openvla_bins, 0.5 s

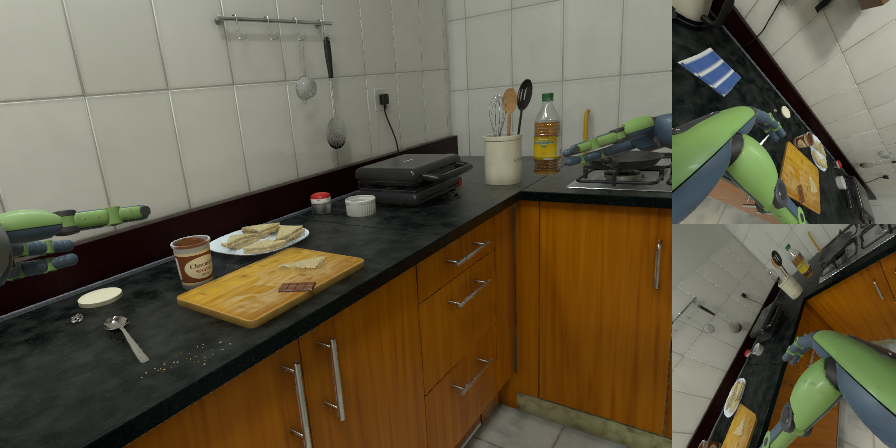R 394 -117 807, -89 26 38, 38 -4 92, 118, tips 15 -28 141, 23 110 144, 6 110 144. L -256 11 527, 48 -9 87, 82 -32 -48, 118, tips 15 27 141, 23 -110 144, 6 -110 144. Camera 354, -10 -96 -26

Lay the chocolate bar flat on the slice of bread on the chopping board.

128 128 128 128 128 128 183 128 128 128 122 128 128 128 67 81 128 128 128 128 128 128 255 128 128 128 128 128 128 128 128 128
